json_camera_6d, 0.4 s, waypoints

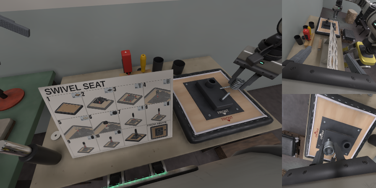R 366 -41 416, -1 61 79, -67 -59 45, 31. L -285 -110 237, 81 27 53, 14 78 -61, 110. Base. Head -12 52. Camera 1249, 0 -61 -79
{"right": {"position": [0.366, -0.041, 0.416], "rotation": [-0.739, 0.530, -0.416, -0.674, -0.587, 0.449], "gripper": 0.031}, "left": {"position": [-0.285, -0.110, 0.237], "rotation": [0.574, -0.562, -0.596, 0.136, 0.783, -0.607], "gripper": 0.110}, "base": [0.000, 0.000, 0.000], "head": [-0.209, 0.914]}

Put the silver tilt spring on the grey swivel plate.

{"right": {"position": [0.376, -0.033, 0.435], "rotation": [-0.745, 0.531, -0.404, -0.668, -0.592, 0.452], "gripper": 0.000}, "left": {"position": [-0.286, -0.110, 0.236], "rotation": [0.578, -0.556, -0.597, 0.136, 0.787, -0.602], "gripper": 0.110}, "base": [0.000, 0.000, 0.000], "head": [-0.209, 0.914]}
